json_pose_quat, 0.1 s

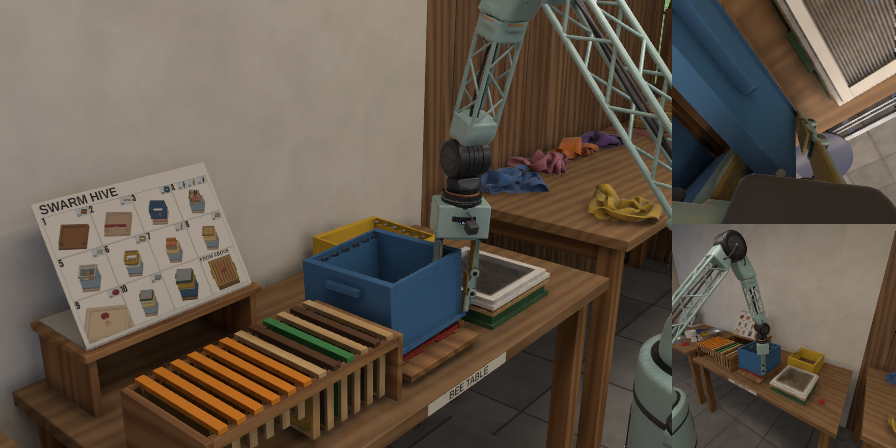R 631 -110 104, 3 4 -100, -68 -73 -5, 48. Base. Camera -290 1264 874, 64 -69 -34, -73 -68 -1
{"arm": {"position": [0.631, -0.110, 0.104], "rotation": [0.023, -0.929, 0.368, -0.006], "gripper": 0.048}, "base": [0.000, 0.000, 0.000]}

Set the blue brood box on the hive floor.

{"arm": {"position": [0.627, -0.118, 0.103], "rotation": [0.038, -0.924, 0.381, -0.010], "gripper": 0.041}, "base": [0.000, 0.000, -0.001]}
